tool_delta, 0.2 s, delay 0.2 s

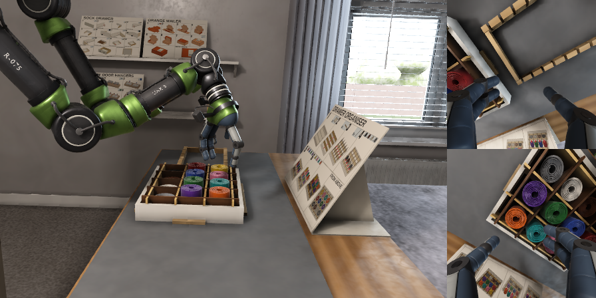R 3 261 960, 0 100 1, -69 -1 73, 72, tips 0 -45 145, 12 44 146, -12 44 147. L -4 278 1291, 0 100 0, 57 0 82, 72, tips 0 45 145, 12 -44 147, -12 -44 147. Base. Camera 415, 1 24 97, 100 -4 0

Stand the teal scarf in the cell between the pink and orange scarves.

R573417490500502500501t500499500i500500500m500500500 L500500500500500500501t500500500i500500500m500500500 B500500500
